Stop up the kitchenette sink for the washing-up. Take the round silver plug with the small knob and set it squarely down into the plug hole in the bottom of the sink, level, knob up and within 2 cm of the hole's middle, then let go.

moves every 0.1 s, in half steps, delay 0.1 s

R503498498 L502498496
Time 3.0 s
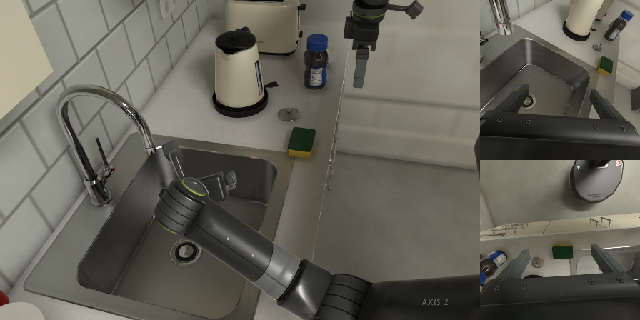C544 R561630447500600500474500404110e618532464 L472653386503562579598481511110e532644310

hold
R503498500501496502500
R499498506502490503500
R495498511502484506500
R493500515503480508500 L502498499
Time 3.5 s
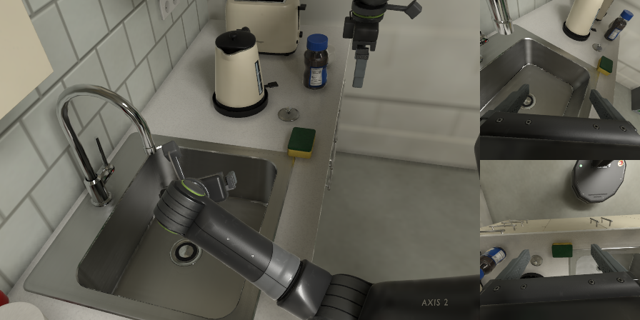C544 R560630448499600501479501402110e619533464 L472653386503562579598481511110e532644310

R491502521504474509500
R487502526507468510500
R484502529508462511500
R481504533511458512500
R482506537514456512500
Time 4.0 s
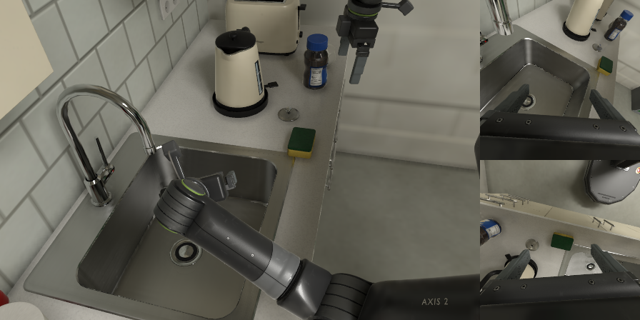C544 R555632455488599504509505400110e625543469 L472653386503562579598481511110e532644310

R482508540515454511500
R479508544518450512500e520558515
R479510547522448511500e526576516
R479514547524448510500e522584514
R482518547527448508500e517590510
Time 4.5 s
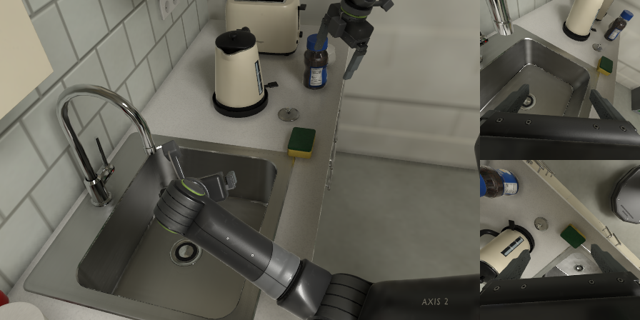C544 R548635468474596511551523417110e631558473 L472653386503562579598481511110e532644310

R481520545529446506500
R481524543531446503500
R481528543532448500500
R482532540532452497500
R483536534533452494500
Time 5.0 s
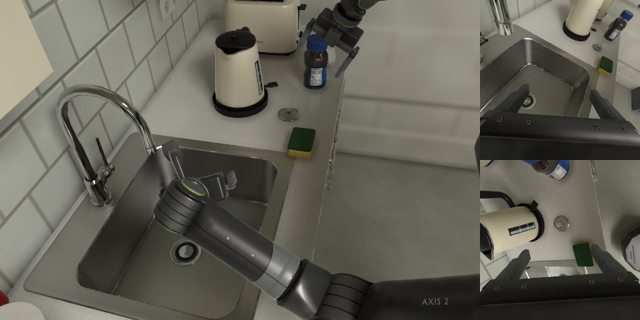C544 R542643481464591521582542461110e634582474 L472653386503562579598481511110e532644310

R484538529533454491500
R484542523532456490500
R485542518531458488500
R486542512528458485500
R486542508526460484500
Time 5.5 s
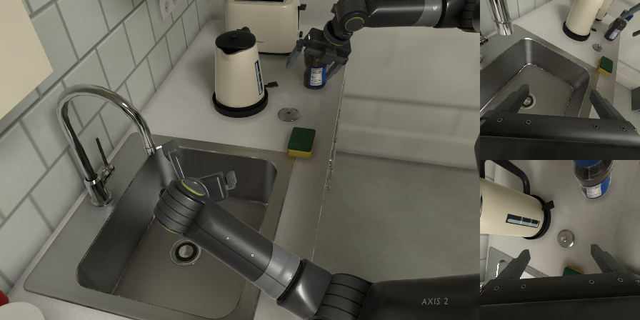C544 R537655488461587531592537512110e632608470 L472653386503562579598481511110e532644310

R485542503523464484500
R486540498522468482500
R488538494520470483500
R489534491516472484500
R490530490514474485500
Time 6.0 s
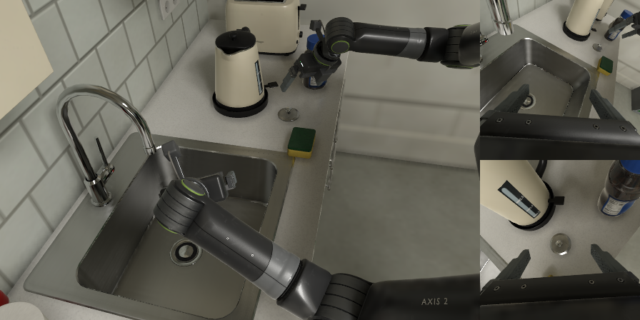C544 R532666489464586536587516547110e625626461 L472653386503562579598481511110e532644310

R492526489512478486500
R492522489509482489500
R493516490508486490500
R496510491505488494500
R498506494503492498500
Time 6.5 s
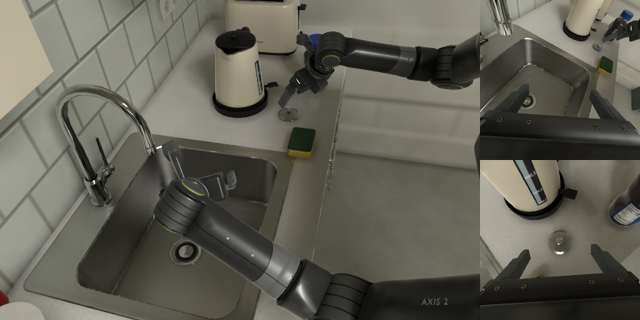C544 R530673487468587538578501563110e620636455 L472653386503562579598481511110e532644310

R502502496502498499500
hold
R500498497500500500500
hold
hold
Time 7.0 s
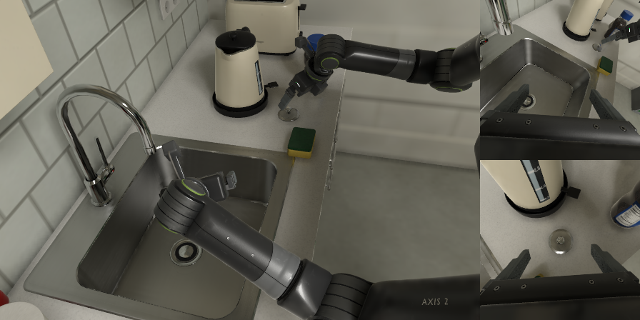C544 R529674486468587538576500565110e619637454 L472653386503562579598481511110e532644310

hold
R503496498
R504494495
hold
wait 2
R498512504500500500460
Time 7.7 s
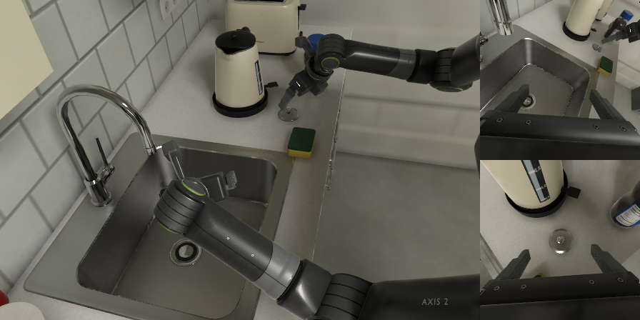C544 R530674486468587538576500565110e619637454 L472653386503562579598481511110e532644310

R492528513500500500460
R487542519502500499460
R483548521502500499460
R484544519501500502460
R488534514501500502462
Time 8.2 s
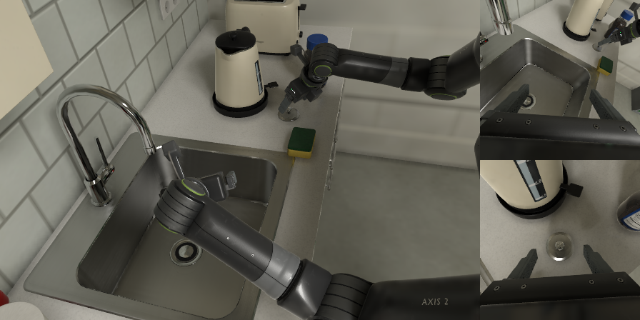C544 R526683490468587538576499565076e615641451 L472653386503562579598481511110e532644310

R493522507
R495512503
R500504500
R502500499
hold
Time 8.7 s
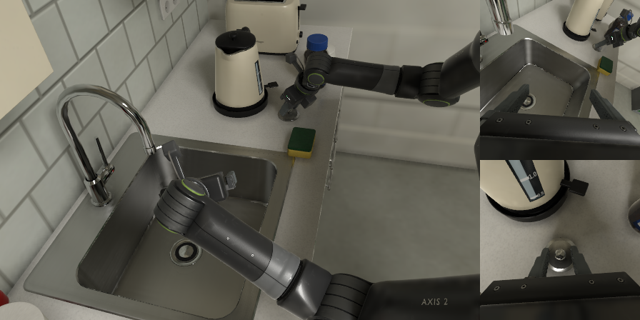C544 R524689493468587538576500565038e612643448 L472653386503562579598481511110e532644310

R500496497500500500462
hold
hold
R503498498
hold
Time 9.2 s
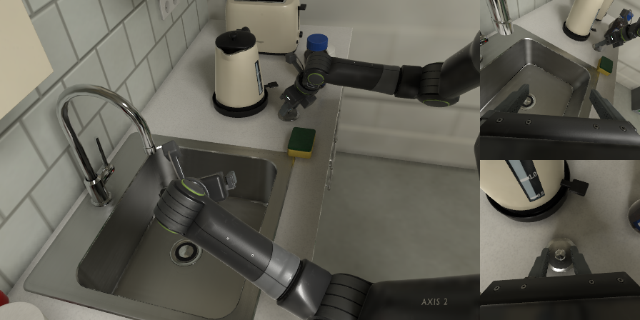C544 R524689493468587538576500565037e611643448 L472653386503562579598481511110e532644310

hold
hold
hold
R500494497
R500482497
R500464497
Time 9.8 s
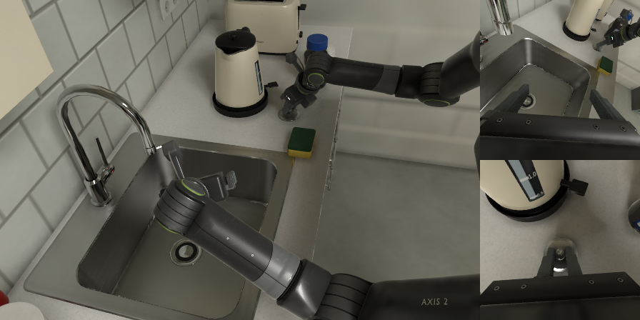C544 R524689493468587538576500565019e612643449 L472653386503562579598481511110e532644310

R503446498
R503432498
R500430497
R500438497
R502462499
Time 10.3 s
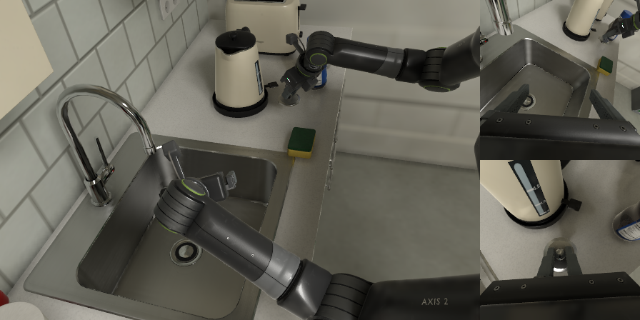C544 R524673493468586538576500565019e613637455 L472653386503562579598481511110e532644310

hold
hold
hold
R482496478500496500500 L500484483
R463496458500494500500 L495470469
R447496439500492500500 L489460454
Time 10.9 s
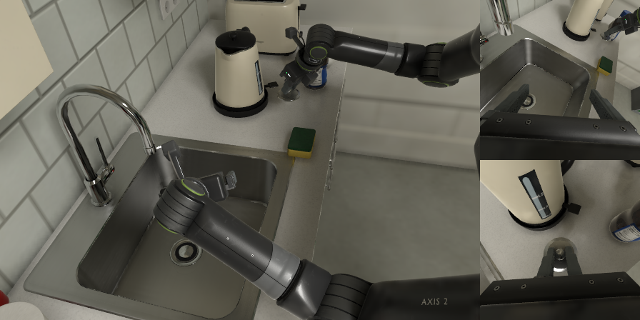C544 R523670492467587538575500566019e611636456 L472652385502562579598481511110e532644309

R437498427500488500500 L486452446
R429498420500486500500 L486444442
R425496418501486502500 L485438437
R425496418501486502500 L486434434
R425498418500486500500 L486436434
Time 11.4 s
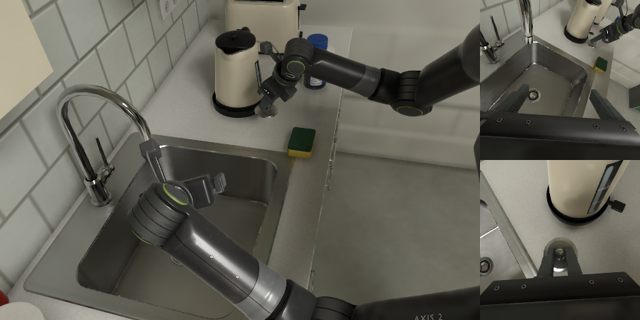C544 R505670473463587534568500573019e593646442 L468638371502562579598482512110e523642299

R425498418500486500500 L484436435
R427496417500486500500 L484438435
R426496415500486500500 L487444440
R427496417501486502500 L489452449
R427496417501486502500 L492460461
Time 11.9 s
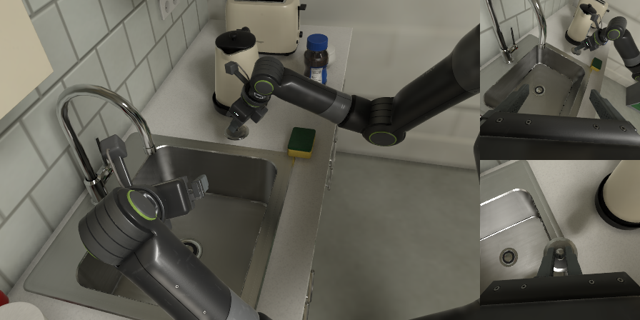C544 R483670450460587529558500582019e573650423 L464622354502562579598481512110e512635284

R425498418498486501500 L495470472
R426500420498486501500 L498484484
R429502420501486502500
R437510427501486502500
R447520439498488501500
